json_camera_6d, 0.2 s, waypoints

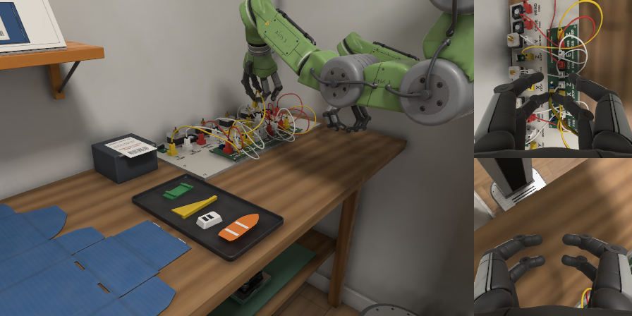R 319 -75 1052, -10 99 -5, -95 -11 -28, 27, tips 19 -22 131, 18 21 130, -18 21 130, -18 -21 130. L 70 -184 1049, 8 65 76, 69 51 -51, 38, tips 19 31 146, 18 -23 146, -18 -10 144, -18 6 143. Base. Camera 416, 1 -91 -41
{"right": {"position": [0.319, -0.075, 1.052], "rotation": [0.287, -0.018, -0.958, -0.953, -0.110, -0.283], "gripper": 0.027, "thumb": [0.019, -0.022, 0.131], "index": [0.018, 0.021, 0.130], "middle": [-0.018, 0.021, 0.130], "ring": [-0.018, -0.021, 0.130]}, "left": {"position": [0.070, -0.184, 1.049], "rotation": [0.717, -0.564, 0.410, 0.693, 0.513, -0.507], "gripper": 0.038, "thumb": [0.019, 0.031, 0.146], "index": [0.018, -0.023, 0.146], "middle": [-0.018, -0.010, 0.144], "ring": [-0.018, 0.006, 0.143]}, "base": [0.000, 0.000, 0.000]}

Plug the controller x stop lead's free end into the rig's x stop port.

{"right": {"position": [0.332, -0.084, 1.072], "rotation": [0.464, 0.088, -0.882, -0.885, -0.002, -0.466], "gripper": 0.027, "thumb": [0.019, -0.022, 0.130], "index": [0.018, 0.022, 0.130], "middle": [-0.018, 0.021, 0.130], "ring": [-0.018, -0.020, 0.130]}, "left": {"position": [0.043, -0.188, 1.072], "rotation": [0.692, -0.545, 0.472, 0.719, 0.464, -0.518], "gripper": 0.038, "thumb": [0.019, 0.031, 0.146], "index": [0.018, -0.023, 0.146], "middle": [-0.018, 0.007, 0.135], "ring": [-0.018, -0.012, 0.133]}, "base": [0.000, 0.000, 0.000]}
